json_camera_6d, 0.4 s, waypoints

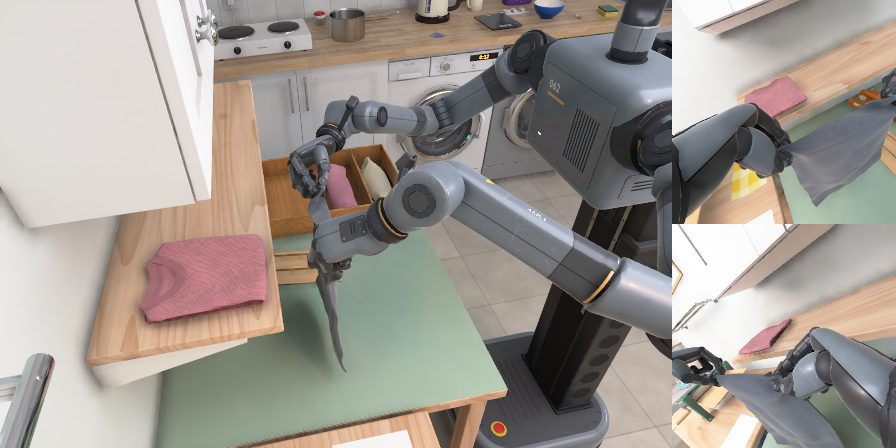R -42 -67 920, 20 86 -46, -97 12 -21, 0, tips 16 36 124, 24 51 125, 6 49 126, -14 43 56. L -1 59 756, -7 54 84, 99 -6 12, 0, tips 16 -41 122, 25 -58 124, 6 -55 124, -14 -43 56. Base. Camera 1699, -5 -77 -64
{"right": {"position": [-0.042, -0.067, 0.920], "rotation": [0.125, -0.490, -0.863, -0.972, 0.115, -0.206], "gripper": 0.000, "thumb": [0.016, 0.036, 0.124], "index": [0.024, 0.051, 0.125], "middle": [0.006, 0.049, 0.126], "ring": [-0.014, 0.043, 0.056]}, "left": {"position": [-0.001, 0.059, 0.756], "rotation": [-0.112, -0.839, 0.533, 0.991, -0.057, 0.118], "gripper": 0.000, "thumb": [0.016, -0.041, 0.122], "index": [0.025, -0.058, 0.124], "middle": [0.006, -0.055, 0.124], "ring": [-0.014, -0.043, 0.056]}, "base": [0.000, 0.000, 0.000]}

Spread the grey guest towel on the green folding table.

{"right": {"position": [-0.053, -0.051, 0.925], "rotation": [0.130, -0.491, -0.861, -0.967, 0.127, -0.219], "gripper": 0.000, "thumb": [0.019, 0.060, 0.116], "index": [0.023, 0.039, 0.121], "middle": [0.006, 0.038, 0.119], "ring": [-0.013, 0.042, 0.057]}, "left": {"position": [-0.012, 0.064, 0.754], "rotation": [-0.124, -0.835, 0.536, 0.990, -0.065, 0.128], "gripper": 0.000, "thumb": [0.019, -0.054, 0.117], "index": [0.024, -0.050, 0.121], "middle": [0.006, -0.049, 0.120], "ring": [-0.013, -0.042, 0.056]}, "base": [0.000, 0.000, -0.001]}
